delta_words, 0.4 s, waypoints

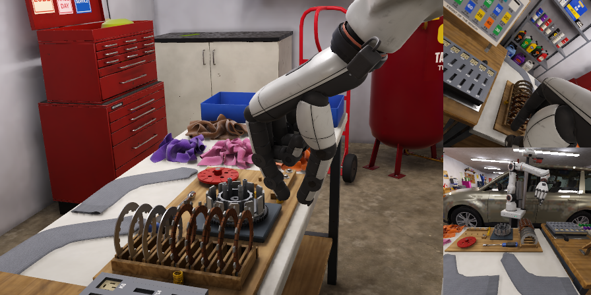R 83 256 610, 6 99 12, -86 -1 52, 0, tips 22 49 177, 23 81 178, 9 61 106, -14 57 94, -30 55 85. Base. Camera 506, -1 30 95, 100 4 0

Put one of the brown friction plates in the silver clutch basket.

R left 46 down 19 away 50 tipaway 2 ccw 2 close 1t501518494i503482494m500500494r500502495l500502495 B500500500
